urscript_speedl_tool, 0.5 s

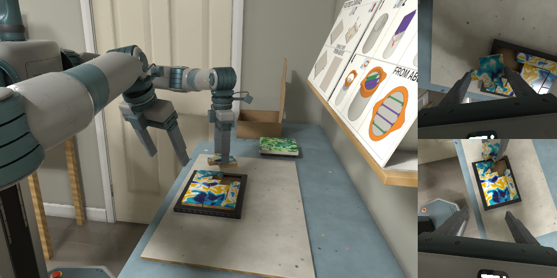R -104 304 729, 24 91 35, 83 0 -56, 97. L 44 404 969, 0 100 0, 21 0 -98, 88. Base. Camera 492, 0 34 94, 100 0 0

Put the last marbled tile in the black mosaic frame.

speedl(in_tool([0.000, 0.000, 0.000, 0.00, 0.00, 0.00]), a=5) # right
rq_move(61) # right
speedl(in_tool([-0.006, 0.070, 0.008, 0.01, -0.01, -1.19]), a=5) # left
rq_move(98) # left
set_base([0.000, 0.000, 0.000])
